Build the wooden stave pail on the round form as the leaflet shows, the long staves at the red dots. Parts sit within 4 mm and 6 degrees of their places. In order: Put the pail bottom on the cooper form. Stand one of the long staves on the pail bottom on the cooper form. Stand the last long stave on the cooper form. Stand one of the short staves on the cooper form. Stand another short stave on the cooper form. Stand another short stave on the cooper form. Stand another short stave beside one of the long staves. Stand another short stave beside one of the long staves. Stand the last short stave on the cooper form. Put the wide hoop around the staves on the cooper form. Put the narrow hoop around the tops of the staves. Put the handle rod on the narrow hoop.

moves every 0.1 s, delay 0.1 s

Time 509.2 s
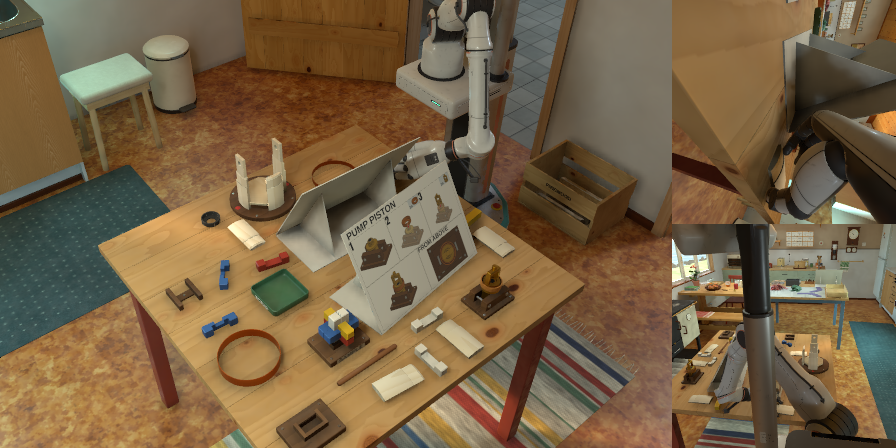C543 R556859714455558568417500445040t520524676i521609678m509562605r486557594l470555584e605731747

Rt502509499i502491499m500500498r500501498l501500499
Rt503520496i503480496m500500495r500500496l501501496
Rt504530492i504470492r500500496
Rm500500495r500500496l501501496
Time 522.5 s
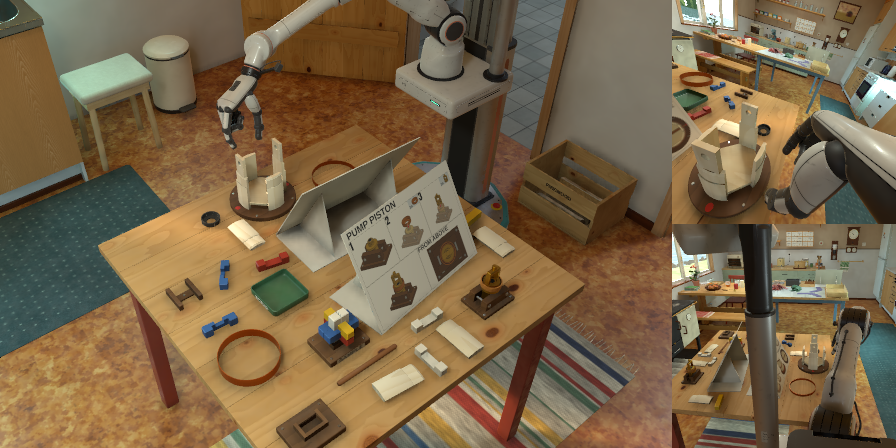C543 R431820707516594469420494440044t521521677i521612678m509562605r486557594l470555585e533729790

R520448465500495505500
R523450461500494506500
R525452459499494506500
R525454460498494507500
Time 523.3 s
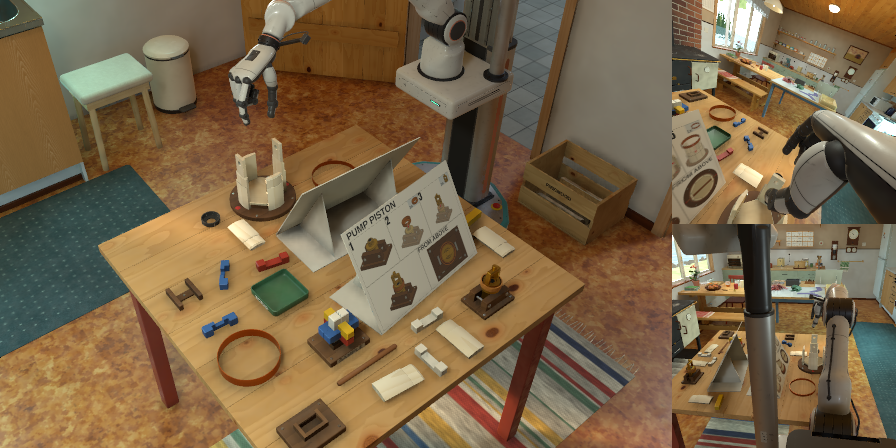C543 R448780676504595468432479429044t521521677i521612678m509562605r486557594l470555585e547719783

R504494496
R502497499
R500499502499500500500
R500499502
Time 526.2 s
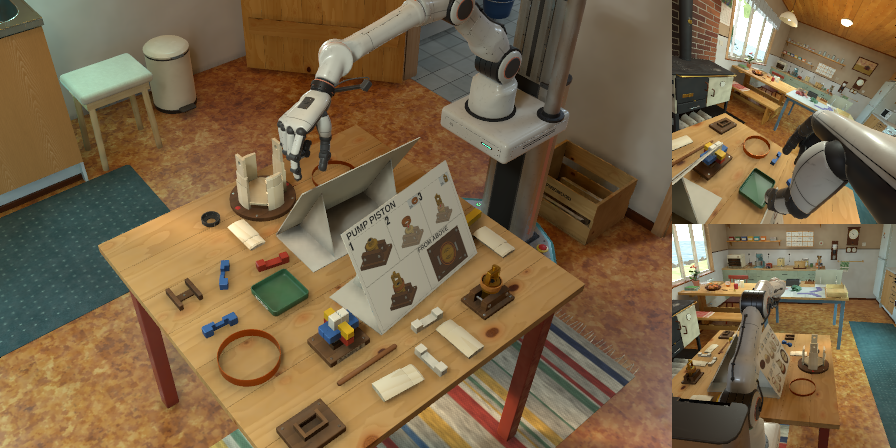C543 R487776605503594466434477429044t521521677i521612678m509562605r486557594l470555585e587718714

B509560500
B509557500
B508551501
B507548501
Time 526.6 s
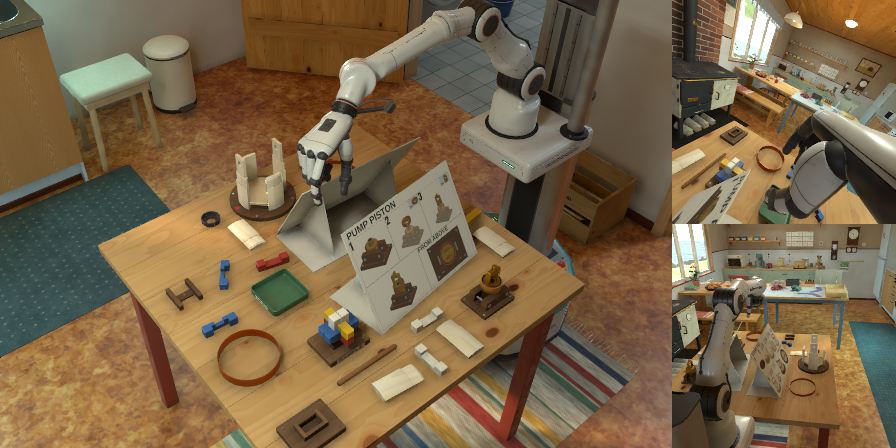C543 R501775580502594467434477429044t521521677i521612678m509562605r486557594l470555585e599717691

B506538500
B505530500
B504522500
B502513500
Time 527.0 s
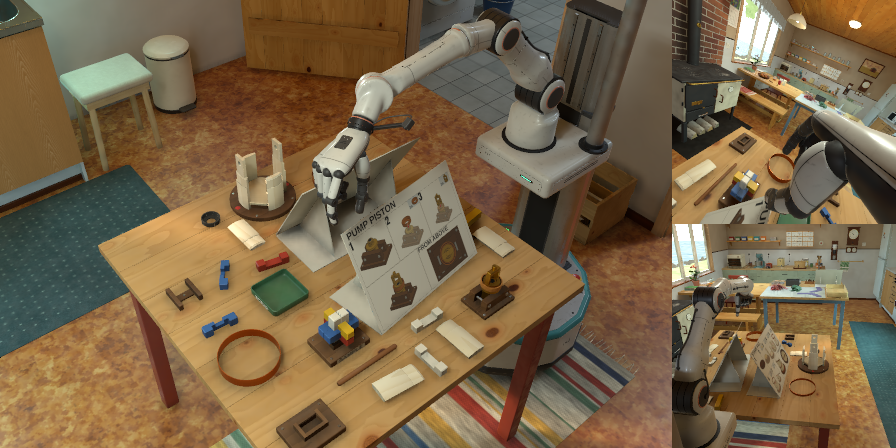C543 R509776565503594467434477429044t521521677i521612678m509562605r486557594l470555585e608718676

hold
hold
hold
hold
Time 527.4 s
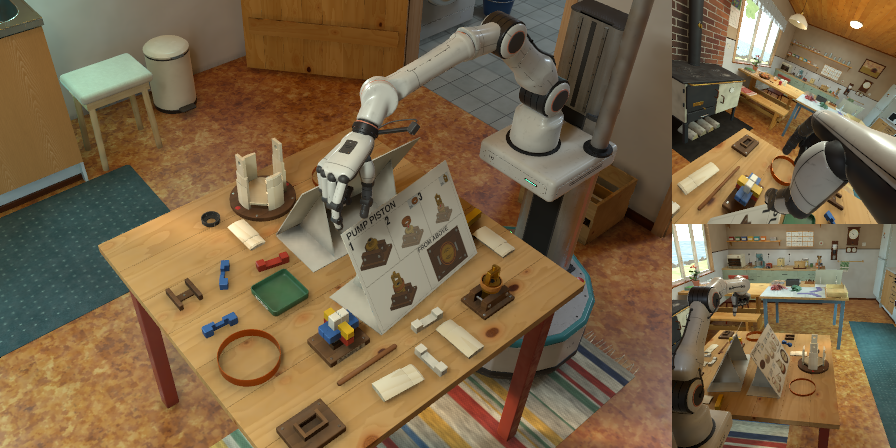C543 R511775563503594467434477429044t521521677i521612678m509562605r486557594l470555585e610718673

hold
R508504502502500500500t500501500i500499500
R516509504504500499500
R529515507507500498500
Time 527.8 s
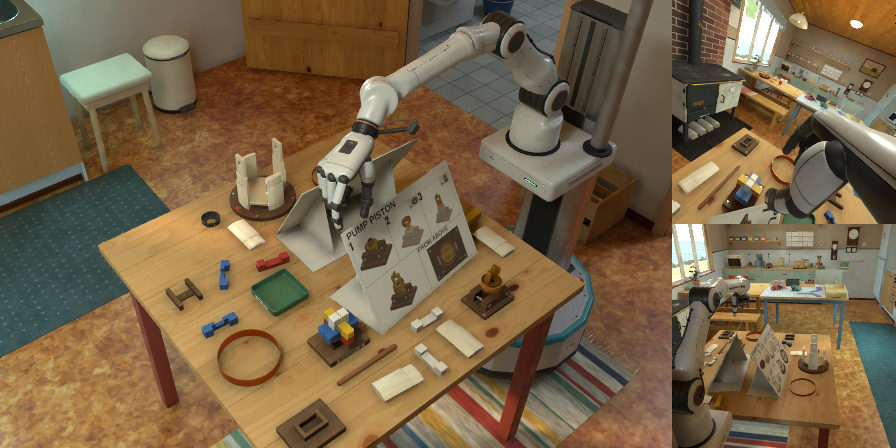C543 R512776563503595468434478428044t521521677i521612678m509562605r486557594l470555585e610717673

R540521510511500497500
R551526514514500497500
R558528518516500497500
R560527522518499498500
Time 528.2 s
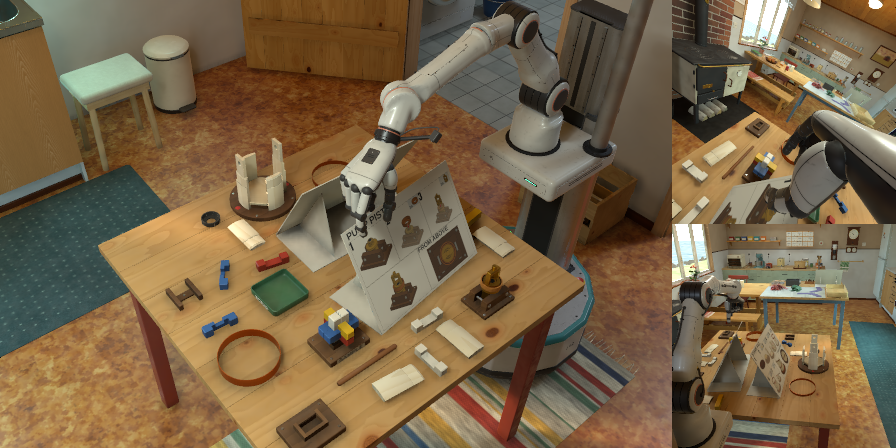C543 R528785567507598481433491427043t521522677i521611678m509562605r486557594l470555585e619710675

R560526526519499498500
R560524529519500499500
R561522530519500500500
R562521532520500501500
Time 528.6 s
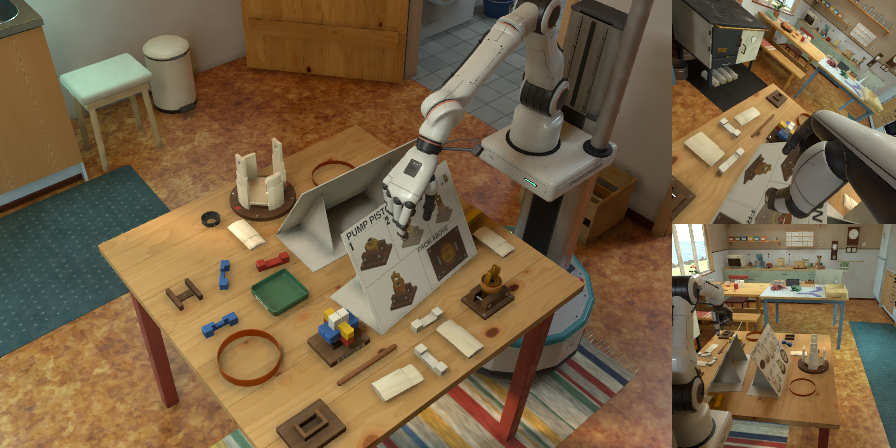C543 R555797579509599506432510427043t521522677i521611678m509562605r486557594l470555585e632703679

R560520533521499503500
R560520533521499506500
R560520533521499508500
R560523532521499511500
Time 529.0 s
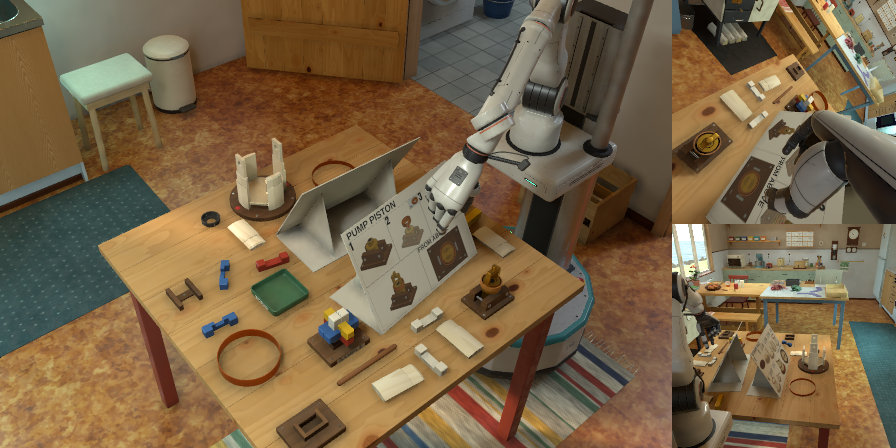C543 R581806594503594534431526432043t521522677i521611678m509562605r486557594l470555585e644699684

R558527531521499514500
R555533529520498517500
R549537527517497520500
R542544525514497522500
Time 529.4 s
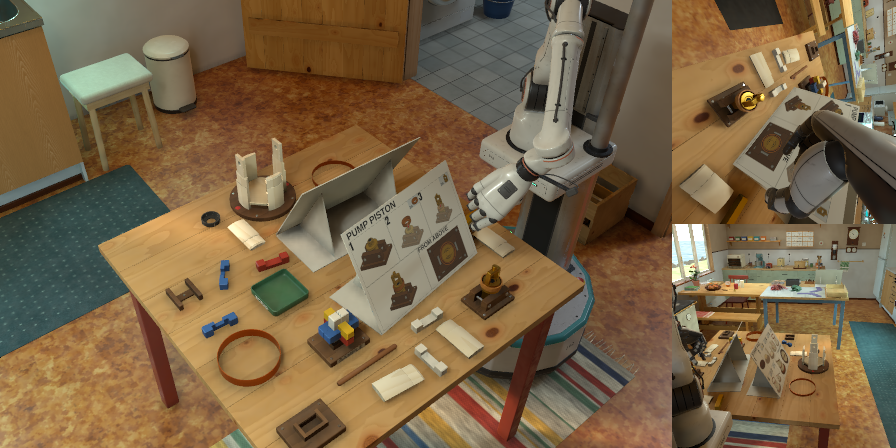C543 R605816609483579558426529440043t521522677i521611678m509562605r486557594l470555585e653699680

R536549523511497524500
R527552520508497522500
R519552518506497519500
R511547515504498514500
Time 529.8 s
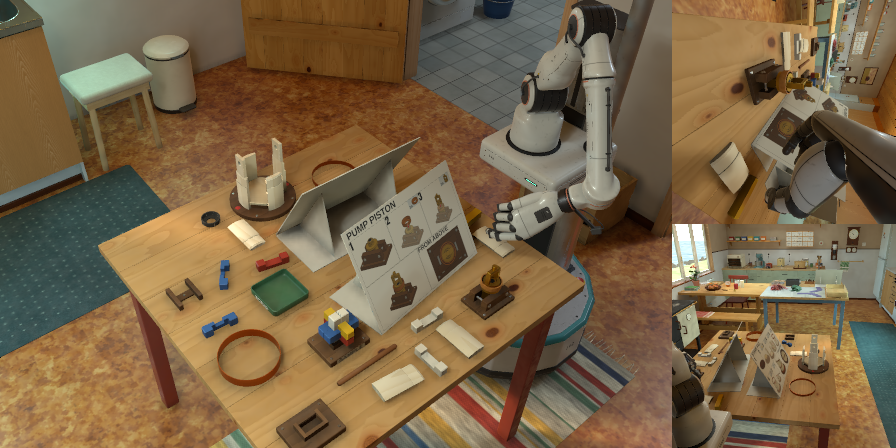C543 R620835619456559568421511440043t521522677i521611678m509562605r486557594l470555585e664709660

R506541512502498511500
R502528507501499506500
R501517503
R500508501
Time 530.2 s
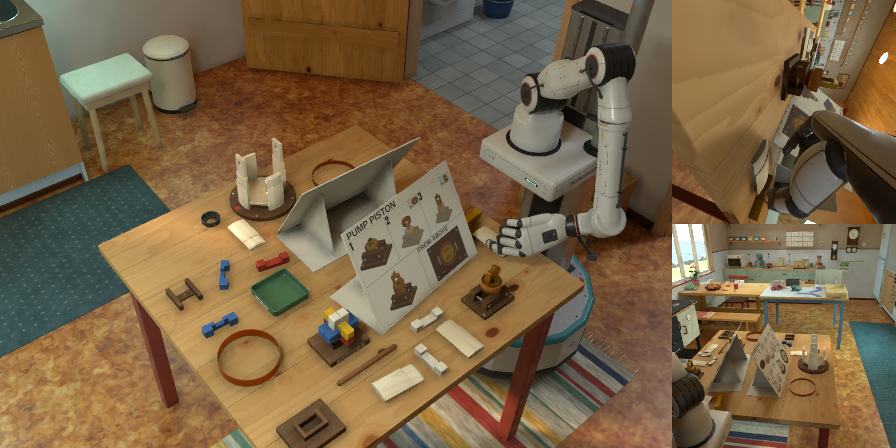C543 R622851624445546569422500438043t521522677i521611678m509562605r486557594l470555585e673724644

hold
hold
hold
hold
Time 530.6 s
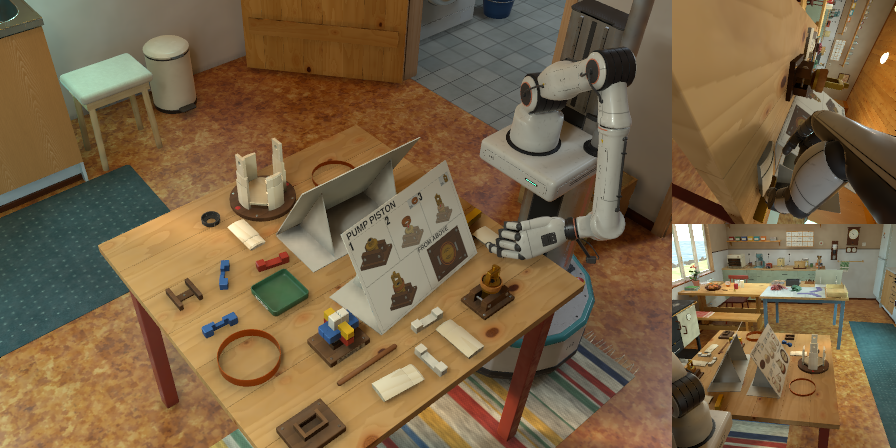C543 R622853624445547569422500438043t521522677i521611678m509562605r486557594l470555585e673725643

hold
R499502501
hold
hold
hold
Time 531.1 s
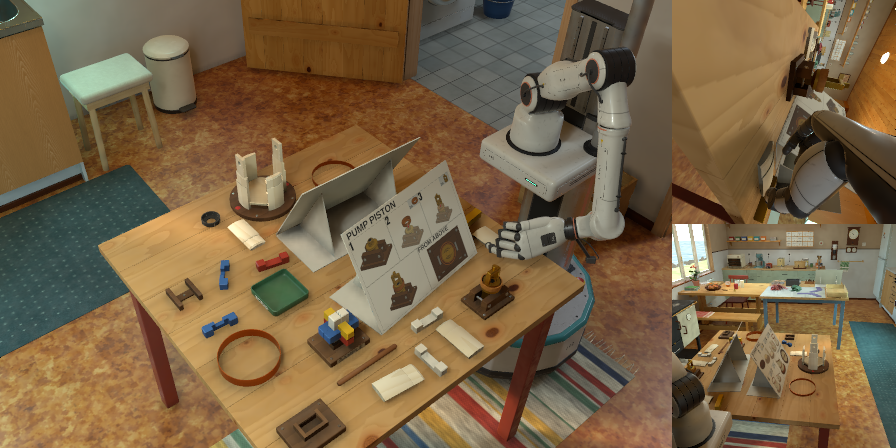C543 R622854624445547569422500438043t521522677i521611678m509562605r486557594l470555585e673725643

R500502500
R500505500
R500506501
R500507501
R501507501
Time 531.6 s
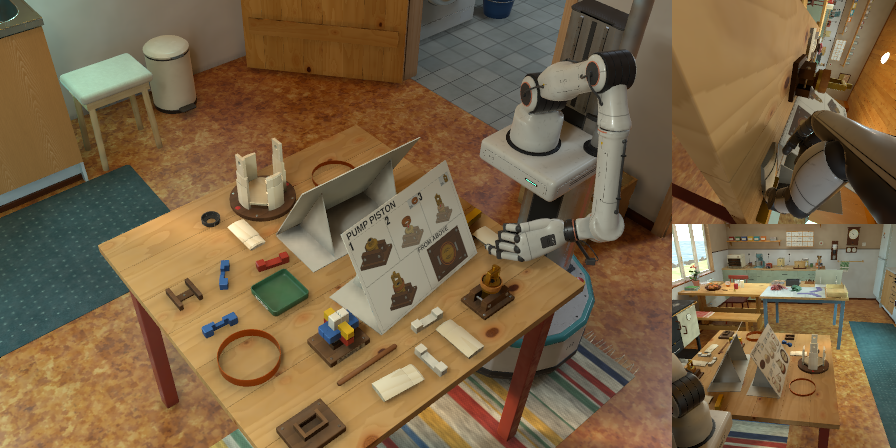C543 R622855623445547569422500438043t521522677i521611678m509562605r486557594l470555585e673726642

R501506501
R500505501499499500500
R499506501
R500507501
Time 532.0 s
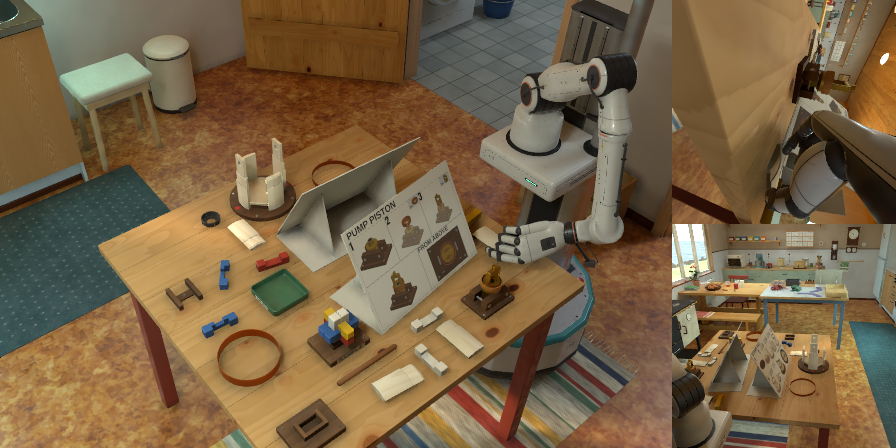C543 R623858623445547569422500437043t521522677i521611678m509562605r486557594l470555585e674728641

R500507501
R500506501
R499506501
R499500501t503500500
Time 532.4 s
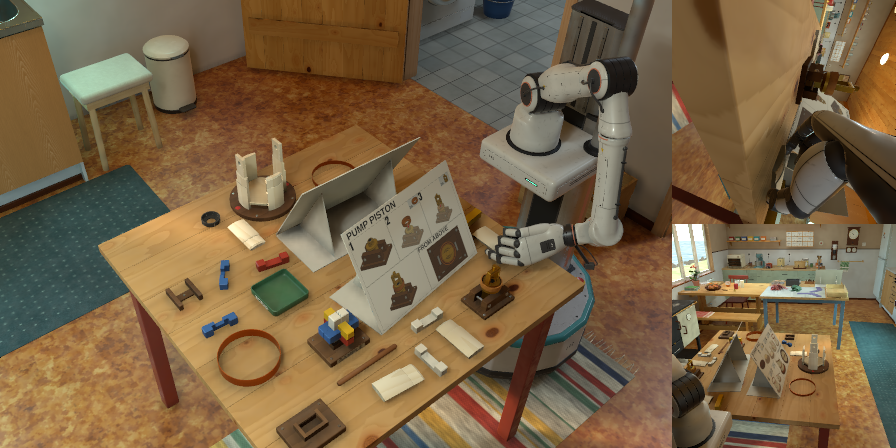C543 R623860623445547569422500437043t518522677i520611678m509562605r486557594l470555585e674730639

R499499502500500500500i502500501
Rt504500500
R500501501
Rt504500500
hold
Rt502506500i500494499
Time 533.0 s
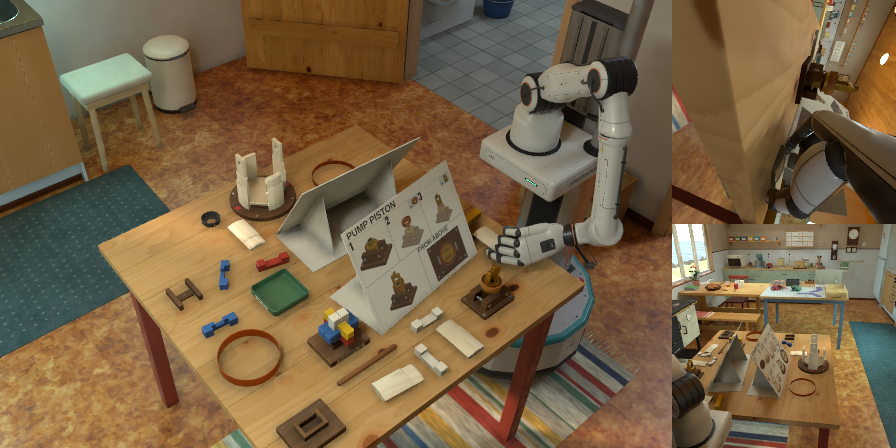C543 R623860623445547569422500437043t520522677i521611679m509562605r486557594l470555585e674730639

Rt501512500i500488499
Rt501513500i500487500
Rt502504500i501496500
R499501501t502514497i502486497m500500497r500501497l501501497
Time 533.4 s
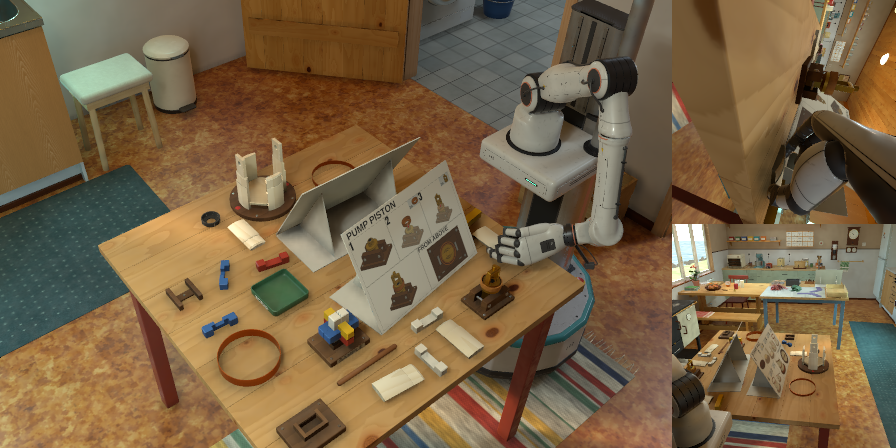C543 R623860623445547569422500437033t520528677i521604679m509561605r486557594l470555585e674730639

Rt504526494i504474493m500499495r500500496l501501496
Rt504530492i504471492r500500496
Rt504532492i504469492m500500495r500500496l501501496
Rm500500495r500500496
Rr500500496l501501497
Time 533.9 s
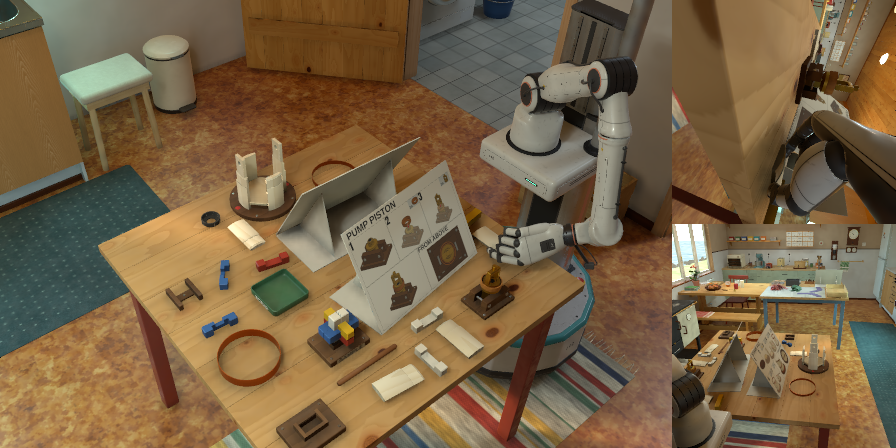C543 R623859623445547569422500437029t520531676i522602678m509561600r486557589l470557580e674730639

Rm500500496r500501496l500500497
R500499501m500500496r499501496l500500497
R500495501m500500496r499501496l500501497
R500486501499502500500m500501497r499501497l500501497
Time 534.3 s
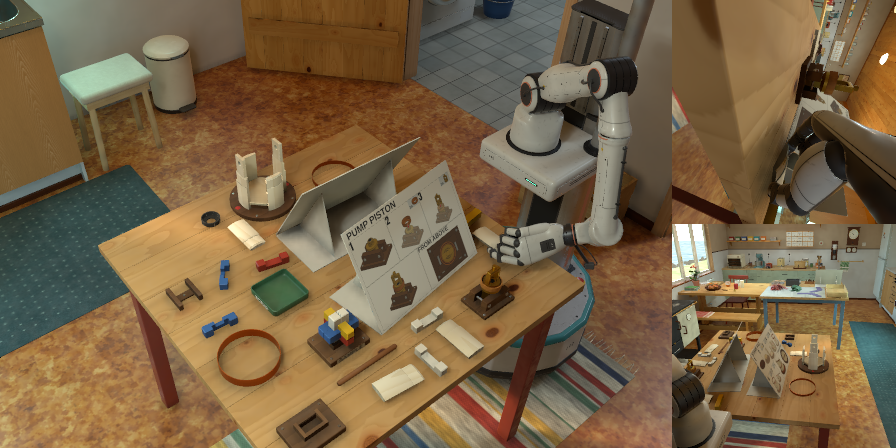C543 R623859623445547569422500437029t521531676i522602678m509561594r486558584l470557576e674730639

R500472500497506501500
R500458499493511502500m500502498r500502498l500501498
R500444498490516503500
R498436498488521503500
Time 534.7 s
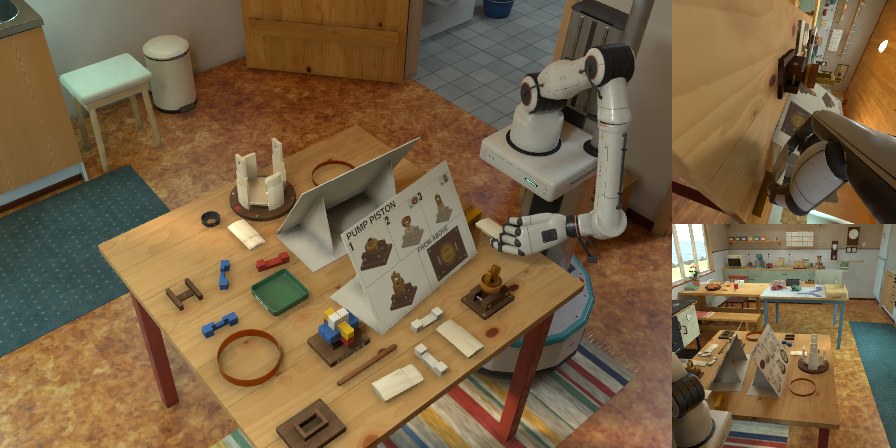C543 R623847623450551570417495445030t521531676i522601678m509562590r486559581l469559573e671722646

R496430498485524503500m500501499r499502499
R493430500484525503500
R487431500483525503500
R480434500482525503500
